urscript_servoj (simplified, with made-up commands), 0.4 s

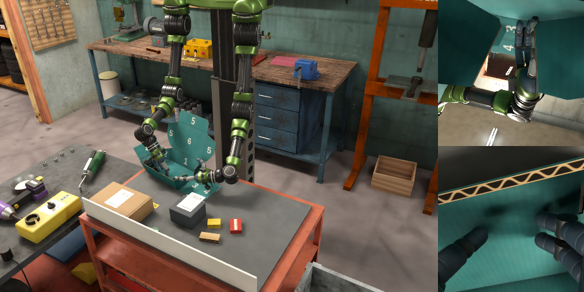R joints -15 18 67 39 -76 117, 521 -25 853, -20 1 -98, -26 -97 4, 45, tips 0 -31 145, 12 31 146, -12 30 147. L joints 21 16 46 89 -76 152, 514 140 917, -13 -99 -11, 99 -12 -8, 126, tips 0 81 141, 12 -84 139, -12 -79 142. Torso joints 748. Base. Camera 1650 1180 1968, -69 -51 -52, -57 82 -4
right: servoj([-0.2595, 0.3079, 1.1644, 0.6779, -1.3213, 2.0474])
right: rq_move(165)
right: set_thumb([0.000, -0.031, 0.145])
right: set_index([0.012, 0.031, 0.146])
right: set_middle([-0.012, 0.030, 0.147])
left: servoj([0.3604, 0.2723, 0.8064, 1.5536, -1.3196, 2.6569])
left: rq_move(0)
left: set_thumb([0.000, 0.081, 0.141])
left: set_index([0.012, -0.084, 0.139])
left: set_middle([-0.012, -0.079, 0.142])
set_torso([0.748])
set_base([0.000, 0.000, 0.0000])

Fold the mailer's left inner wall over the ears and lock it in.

right: servoj([-0.2697, 0.3225, 1.1179, 0.6556, -1.3067, 2.0528])
right: rq_move(137)
right: set_thumb([0.000, -0.044, 0.147])
right: set_index([0.012, 0.031, 0.147])
left: servoj([0.3546, 0.2856, 0.7645, 1.5352, -1.3121, 2.6682])
left: rq_move(63)
left: set_thumb([0.000, 0.053, 0.151])
left: set_index([0.012, -0.057, 0.151])
left: set_middle([-0.012, -0.057, 0.151])
set_torso([0.746])
set_base([0.000, 0.000, -0.0001])
